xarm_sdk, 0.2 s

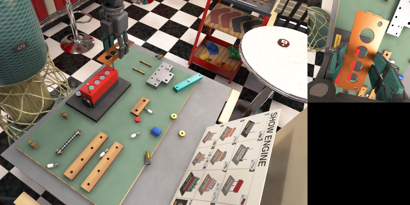R 544 180 217, 0 2 -100, 100 8 1, 55. Base. Camera 970 -283 724, -27 54 -80, 82 56 10
arm.set_servo_cartesian([544.4, 179.9, 217.2, 179.7, -0.9, 94.4])
arm.set_gripper_position(420)
base.move(0.0, 0.0, 0.0)

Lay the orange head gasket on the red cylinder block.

arm.set_servo_cartesian([536.7, 122.1, 216.0, 180.0, -0.4, 94.3])
arm.set_gripper_position(345)
